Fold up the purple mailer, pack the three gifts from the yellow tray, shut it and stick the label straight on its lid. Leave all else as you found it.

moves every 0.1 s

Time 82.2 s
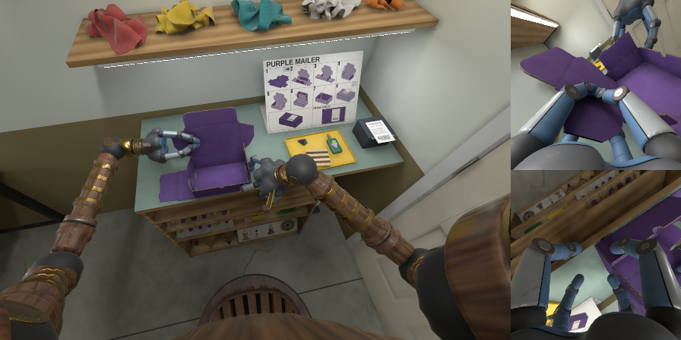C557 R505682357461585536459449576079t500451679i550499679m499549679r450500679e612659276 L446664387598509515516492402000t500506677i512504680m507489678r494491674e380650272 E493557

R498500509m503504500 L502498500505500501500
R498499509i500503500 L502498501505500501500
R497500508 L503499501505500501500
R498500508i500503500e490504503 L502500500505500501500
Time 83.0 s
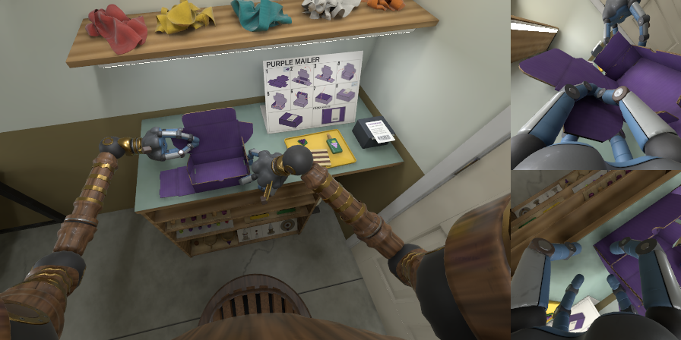C557 R503682364461585536459449576078t500451679i549499679m499548678r450500679e607661279 L445664389598509517517507402000t500506677i512504680m507489678r494491674e381651273 E493557

L504505499i458495464r529510475e497497505
Rm505506502 Lr529509475e500499504
hold
hold
Rm506507502 L504505496498501500500
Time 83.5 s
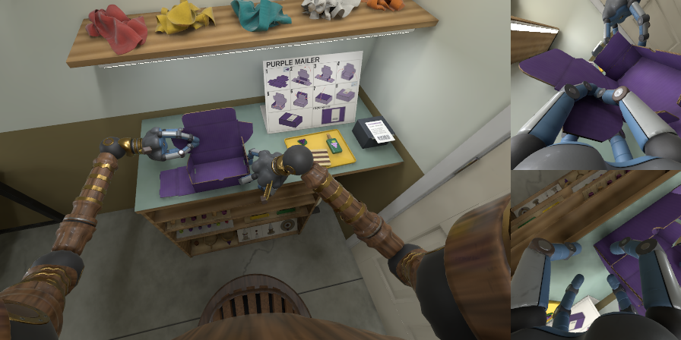C557 R503682365461584537460448576078t500451679i550500679m499549679r450500679e607661279 L445664389598508518517507402000t500506677i512504680m507489678r495491674e380650273 E493557

R500501501i500504501 L505504494
L505504493498501500500
L505504492
R500500500i499505500 L505505492i458496465m492539468
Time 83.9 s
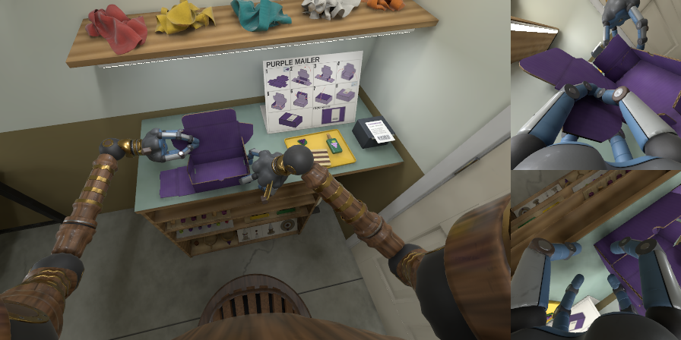C557 R503682365461584536459449576079t500451679i550499679m500550679r450500679e607661279 L446664387598508517517506402000t500506677i512504680m508489678r495491673e380651271 E493557

Rm506506501 L505506493
L504506495499501501500
Lm492539468
hold
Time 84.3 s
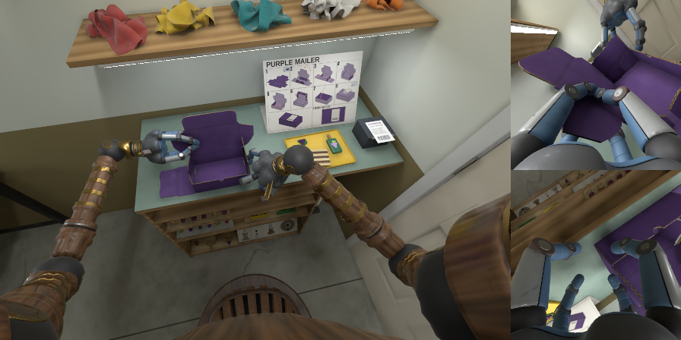C557 R503682365461585536459449576080t500451679i551500679m500550679r450500679e607661279 L446664386598509517517506402000t500506677i513504680m508489678r495490673e381652270 E493557

Ri498504499
R499499500501500500500
R500497500507498502500
R501495500512496503500i497504499
R500495500513493503500
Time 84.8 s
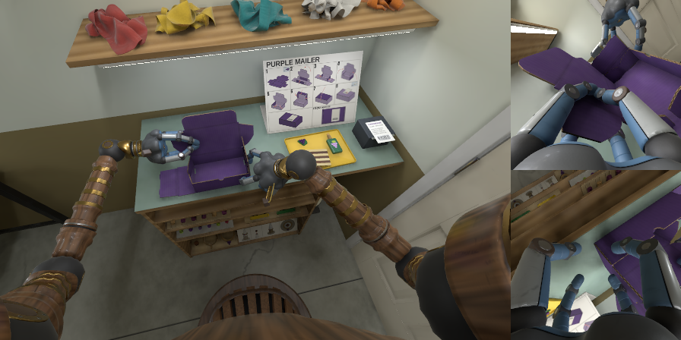C557 R504681365458580543459441570081t500451679i552500679m500551680r450500679e612659276 L446664386598509517517506402000t500506677i513504680m508489678r495490673e381652270 E493557

R499495501512490503500m505504500
R498496503511488503500i496504499m506504500
R497496503510487502500m507504500
R495497504507486501500i495504499
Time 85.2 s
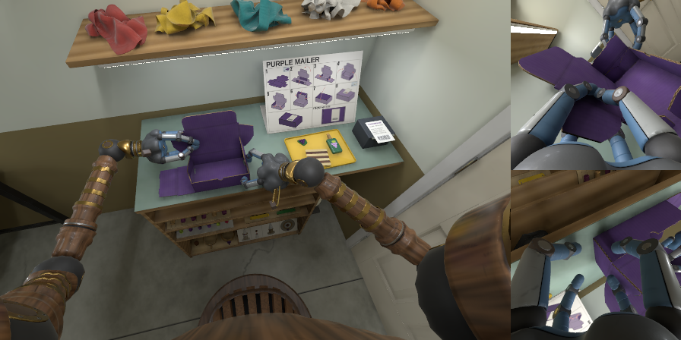C557 R503680367448572547451430552078t500451679i552501679m497549678r450500679e622653275 L446664386598509517517506402000t500506677i512504680m508489678r495490673e381651270 E493557

R494498504504484501500i494503499m509506501
R492498504503483500500m510508502
R492499504503485500500i493503499m512510503e511482526 L504505498
R493499503502490500500e505490517
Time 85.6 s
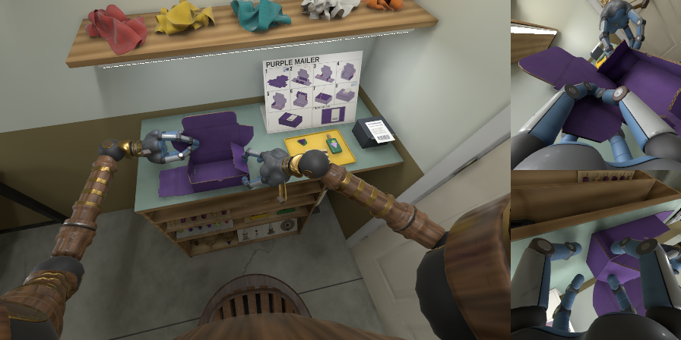C557 R500679368439569538441428536080t500451679i550500679m501550678r450500679e629645284 L446664386598509517516506402000t500506677i512504680m508489678r495490673e380651270 E493557

Rm508507502
Ri495504499m504503501
Rm503501501
R499501500500500499500m502499501
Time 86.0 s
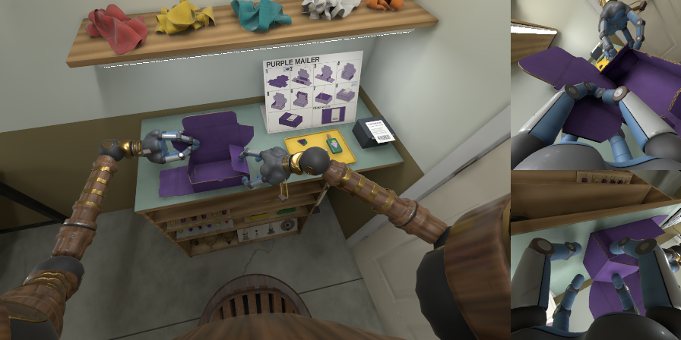C557 R500678369437569536440427533085t500451679i549499679m506555680r450500679e630644286 L446664386598509517516506402000t500506677i512504680m508489678r495490673e381651270 E493557

R496500500498499497500m502498500
R493500500496497495500t500501500i498503500m497496500r502500500
R492501500495495494500t500503499i497501499m495494498r504500499
R493502499495495493500t500506498i492501498m495490497r509500497
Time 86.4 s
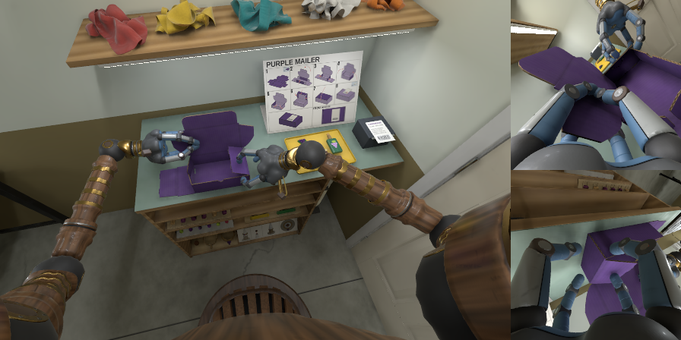C557 R498679368439574529434433533080t500452679i548500679m504551679r451500679e629641294 L446664386598509517516506402000t500506677i512504680m508489678r495490673e381651270 E493557

R493502498495499493500i493500498m496491497 L503505498499500500500
R494502497496502493500t500504499i494501499
R495502497498504492500i495501499m499494499r503500500
R495503495499506491500t500502500m500495499
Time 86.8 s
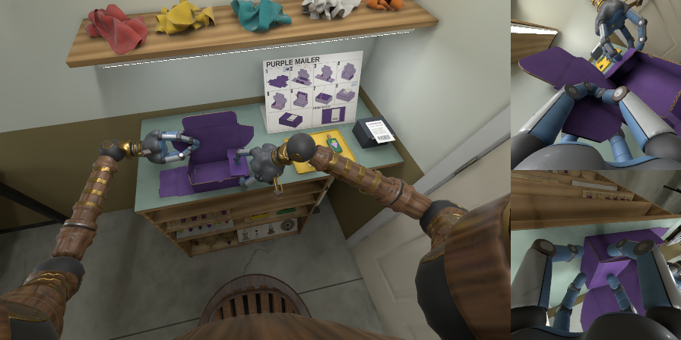C557 R496679367447581525428442537069t500457677i543498677m499546677r459500676e624640303 L446664386598509517517506402000t500506677i512504680m508489678r495490673e381652270 E493557

R495503494500507490500m501495499
R495504494501507490500i497502500
R497505495498504490500
R498505495494502491500
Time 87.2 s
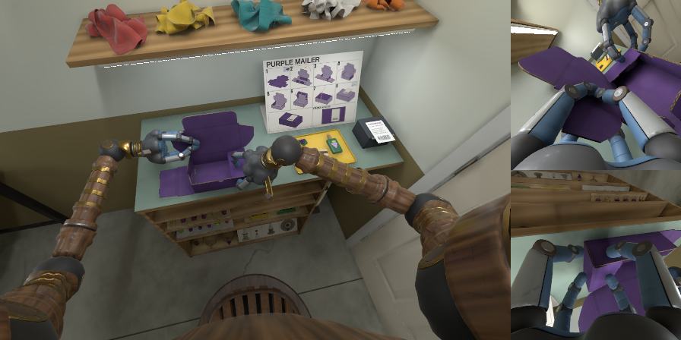C557 R494681365461587528424452544066t500458677i540500677m497544677r460500677e617641309 L446664386598509517517506402000t500506677i512504680m508489678r495490673e381652270 E493557

R498506496491502491500
R498506496491501491500m502497500
R499504497494500494500
hold
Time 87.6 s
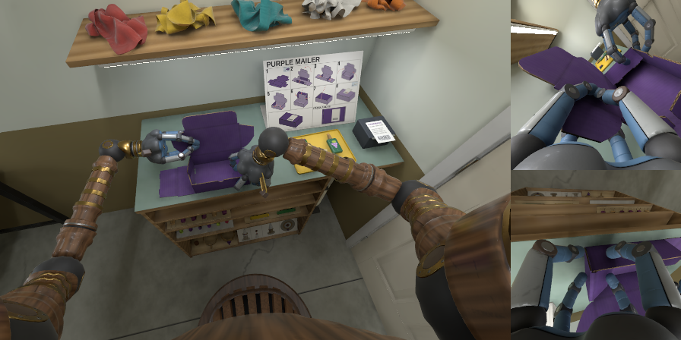C557 R494683363470594519421465550065t500458677i540500677m499544677r460500677e611639317 L446664386598508517516506402000t500506677i512504680m508489678r495490673e381652269 E493557

hold
hold
hold
hold
